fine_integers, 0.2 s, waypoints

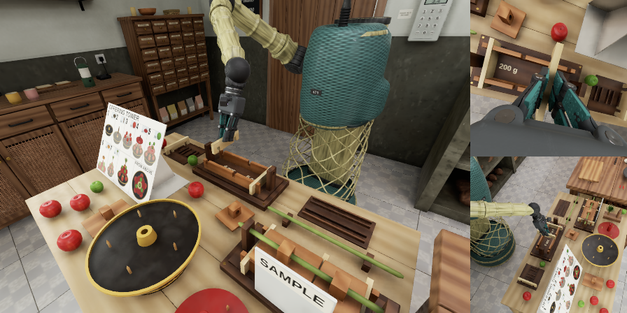R 792 7 174, 35 5 -93, 17 -99 1, 11. Base. Camera 1211 587 540, -52 -66 -54, -76 64 -5
79174,704,17397,-30557,-2656,-5650,1119,0,0,0

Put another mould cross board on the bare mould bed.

78247,6378,16215,-30517,-2766,-5670,0,-4,1,-1
